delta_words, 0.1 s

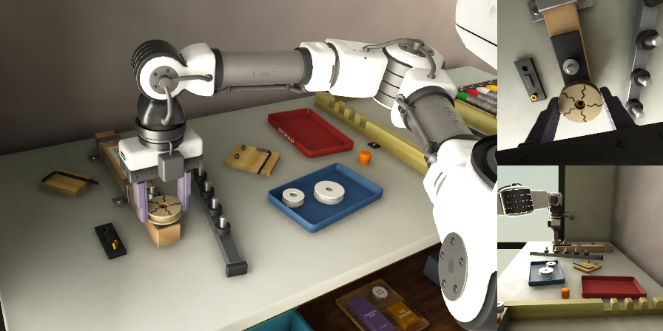R -104 443 583, -1 100 0, 86 1 52, 55. Camera 505, 3 52 85, 100 -6 0

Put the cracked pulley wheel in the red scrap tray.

R right 1 up 18 tipaway 0 close 4
